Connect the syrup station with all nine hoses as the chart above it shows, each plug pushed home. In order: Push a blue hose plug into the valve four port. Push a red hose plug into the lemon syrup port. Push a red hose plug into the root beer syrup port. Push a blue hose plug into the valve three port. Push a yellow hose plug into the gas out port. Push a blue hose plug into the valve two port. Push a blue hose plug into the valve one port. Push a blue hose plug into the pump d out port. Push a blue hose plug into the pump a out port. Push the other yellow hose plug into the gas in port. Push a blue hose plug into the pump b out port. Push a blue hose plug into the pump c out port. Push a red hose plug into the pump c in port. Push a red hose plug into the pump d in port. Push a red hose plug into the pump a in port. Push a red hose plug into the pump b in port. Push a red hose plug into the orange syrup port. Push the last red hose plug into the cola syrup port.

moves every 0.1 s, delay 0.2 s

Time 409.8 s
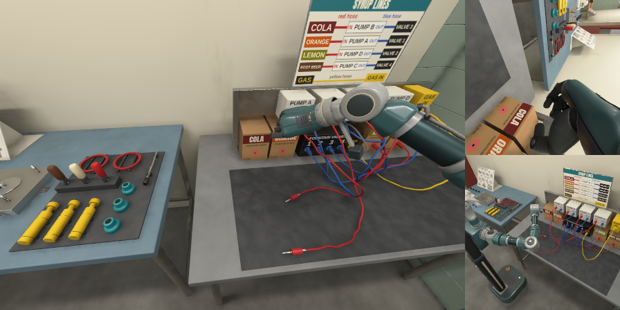C541 R543574360500569573402514486016t517525607i517570608m506544574r490540566l478539559e618556272 E494541

hold
hold
hold
hold
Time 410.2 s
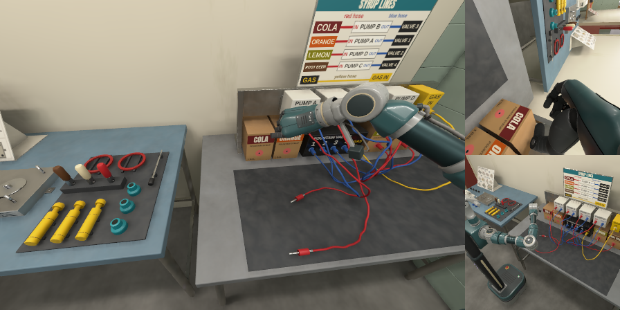C541 R543574360500569573402514487016t517525607i517570608m506544574r490540566l478539559e617556272 E494541

hold
hold
R499500498500501500500
R500500494497504502500
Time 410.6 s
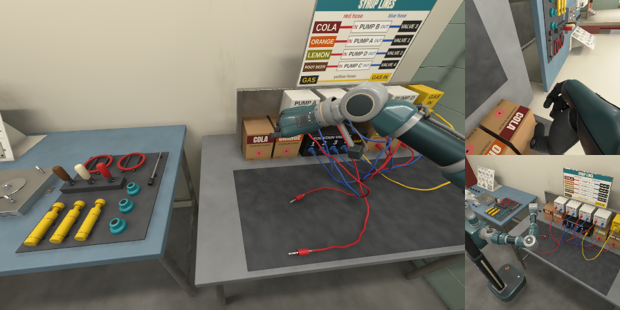C541 R543574360500569573402514487016t517525607i517570608m506544574r490540566l478539559e617556272 E494541

R501500488494507504500
R502499483492510506500
R503499482490512507500
R503500483489514508500
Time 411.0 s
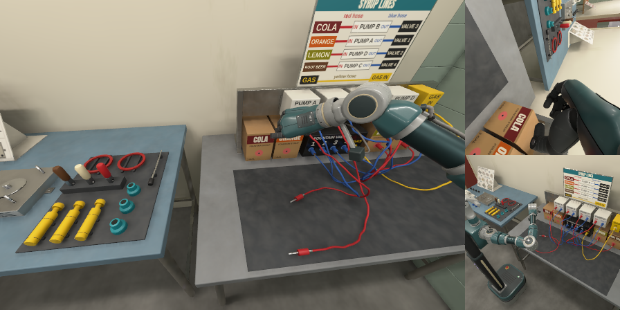C541 R544574356502574567400508495016t517525607i517570608m506544574r490540566l478539559e618556269 E494541

R503502486489514508500
R502502488489513507500
R502503490488513507500
R502503491488514508500
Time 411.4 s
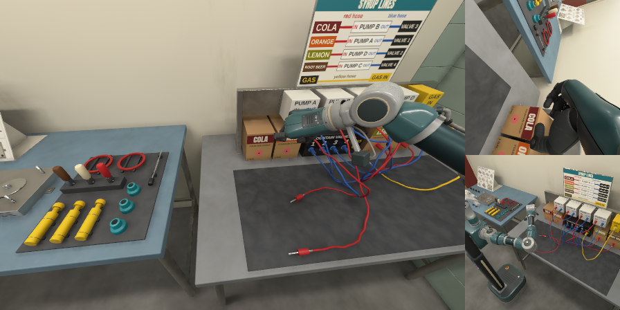C541 R545574350506584554401498514016t517525607i517570608m506544574r490540566l478539559e620555266 E494541

R502503492489514508500
R502503493489513507500
R503504494489513507500
R503505494489514507500
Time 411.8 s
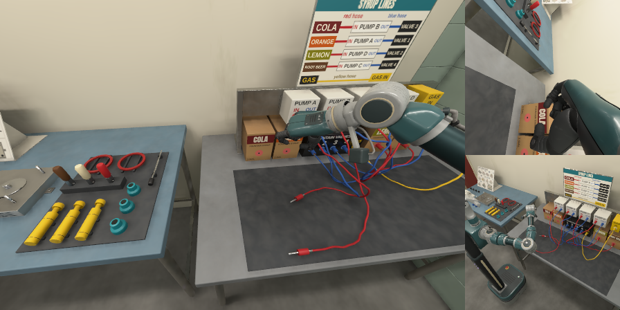C541 R546576346505593537407491535016t517525607i517570608m506544574r490540566l478539559e620555265 E494541

R503505494489514508500
R502507494489514508500
R503509495489513507500
R502511495489513507500
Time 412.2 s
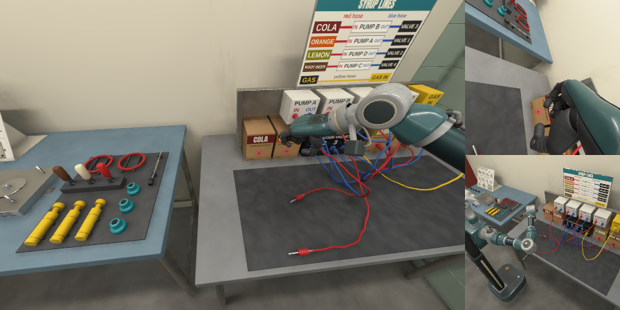C541 R548578344500598521417488555016t517525607i517570608m506544574r490540566l478539559e621555263 E494541

R502513495489514507500
R502517495489514508500
R503523496489513508500
R503532496489513507500
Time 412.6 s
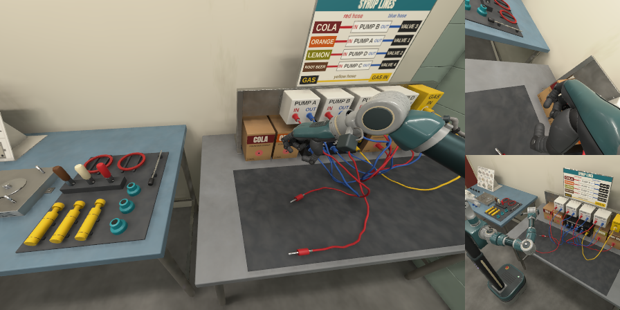C541 R549585341491600504433491574016t517525607i517570608m506544574r490540566l478539559e622556261 E494541

R502541497490513507500
R501549497491512507500
R502554498491511506500
R503555499494508504500
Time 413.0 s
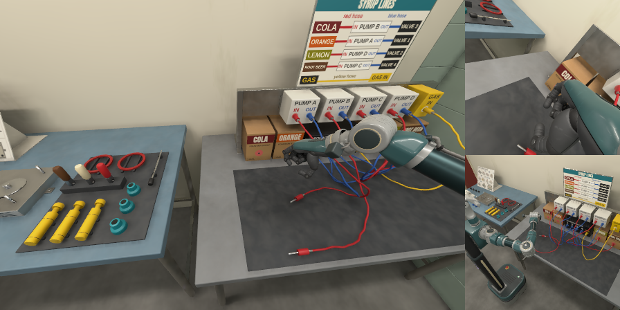C541 R550603340480598491448497585016t517525607i517570608m506544574r490540566l478539559e623558259 E494541

R507552501497504502500
R520540504
R534527507
R542516510
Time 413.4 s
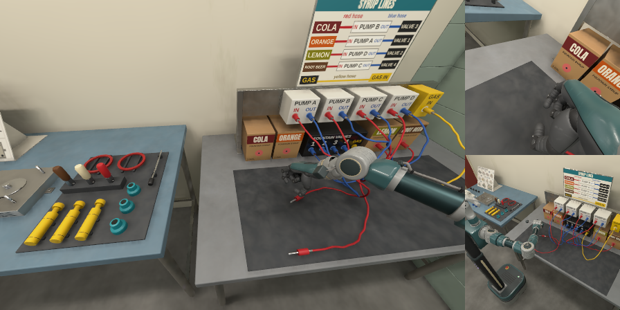C541 R556622341477596487453500588016t517525607i517570608m506544574r490540566l478539559e622561258 E494541

R542510510
R535505508
R526503505
R513502503
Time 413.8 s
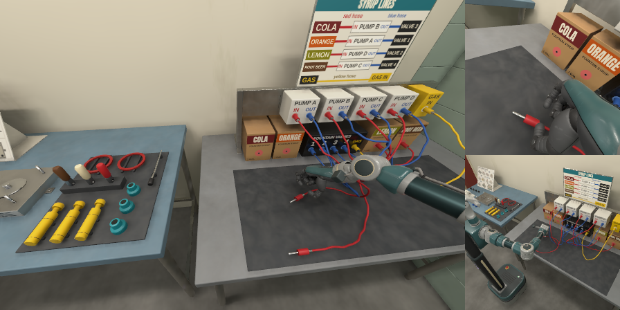C541 R572626345477596488453500588016t517525607i517570608m506544574r490540566l478539559e623561256 E494541

R504501501
hold
hold
R485512498498499498500e498501509
